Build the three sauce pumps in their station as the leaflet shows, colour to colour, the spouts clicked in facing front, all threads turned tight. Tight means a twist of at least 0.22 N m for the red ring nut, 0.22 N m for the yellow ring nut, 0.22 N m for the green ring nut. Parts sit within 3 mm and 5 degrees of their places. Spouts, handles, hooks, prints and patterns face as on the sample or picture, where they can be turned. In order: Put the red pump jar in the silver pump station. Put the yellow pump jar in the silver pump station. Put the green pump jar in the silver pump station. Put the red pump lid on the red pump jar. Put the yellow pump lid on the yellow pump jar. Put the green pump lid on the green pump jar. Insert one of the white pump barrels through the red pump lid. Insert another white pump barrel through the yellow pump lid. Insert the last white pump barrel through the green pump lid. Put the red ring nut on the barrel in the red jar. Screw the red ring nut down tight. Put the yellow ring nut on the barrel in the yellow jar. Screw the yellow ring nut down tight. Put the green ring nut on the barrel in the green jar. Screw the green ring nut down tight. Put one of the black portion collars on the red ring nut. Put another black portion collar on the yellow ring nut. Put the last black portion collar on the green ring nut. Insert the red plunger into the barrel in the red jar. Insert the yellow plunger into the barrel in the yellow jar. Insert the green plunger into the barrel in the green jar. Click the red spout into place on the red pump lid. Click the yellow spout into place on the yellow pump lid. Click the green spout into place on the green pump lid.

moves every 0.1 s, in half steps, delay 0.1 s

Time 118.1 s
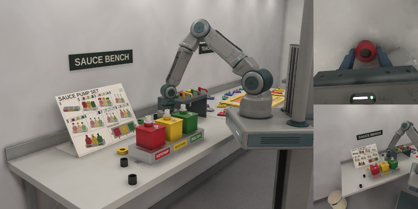C514 R515636638500600500595500532051e558500647

R494480496500504500500
R485458489500508500500
R469436480500518500500
R456422471500526498500
R449416458498532498500e512468471
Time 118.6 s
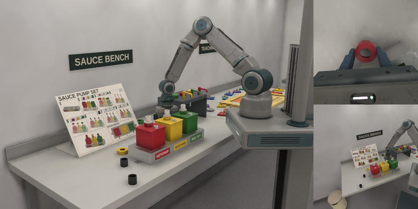C514 R510626635500600499597500523051e562494644

R450416450498534498500e509470467
R454418442500534500500e507468458
R459420435500534500500e506468450
R465422429500534500500
R471424426500534500500
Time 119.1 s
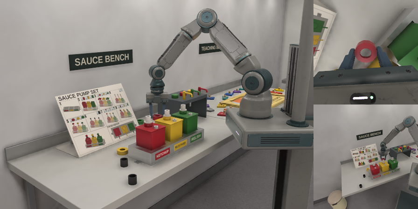C514 R498605620500600499600500493051e564486632

R476430420500534500500
R480434412500534500500
R483442408500534500500
R485450405500536500500
R485462403500538500500
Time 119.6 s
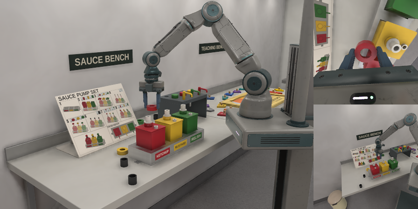C514 R493589601500600499594500466051e565481620

R487476401500536500500
R489492409500534502500
R492506421500530500500
R494518445500520500500
R495522465500512500500
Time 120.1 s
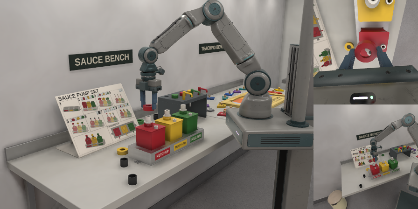C514 R490584575500600500578500437051e560481606

R497516486
hold
hold
hold
R500510500
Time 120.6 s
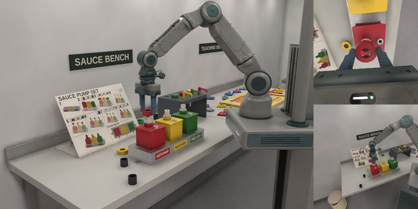C514 R490587572500600500575500434051e558482605

R502520500
R502526500
R502524500
R500520500500502500500
R500516500
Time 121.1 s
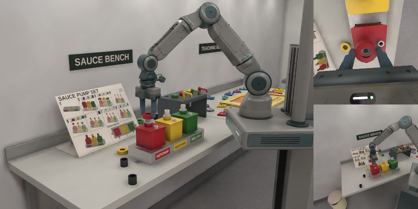C514 R490592572500600500575500434051e556484604

R500514500
R500514500
R500514500
R500514500
R500510500
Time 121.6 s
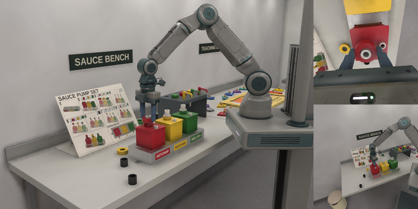C514 R490595572500600500575500434051e555485604

R500504500
hold
hold
R500502500500530500500
R500502500500562500500
R500502500500586500500e504494478
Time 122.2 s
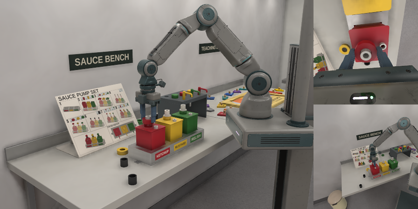C514 R490596572500600500570500429051e554486604

R500502500500598500500
R500502502500606500500
R500502502500608500500
R500502502500608500500
R500502500500608500500
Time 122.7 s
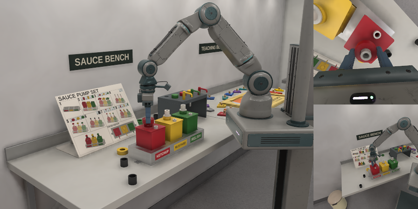C514 R490597572500600500491500400051e556484596

R500502500500608500500
R500502500500606500500
R500502500500606500500
R500502500500606500500
R500502500500608500500
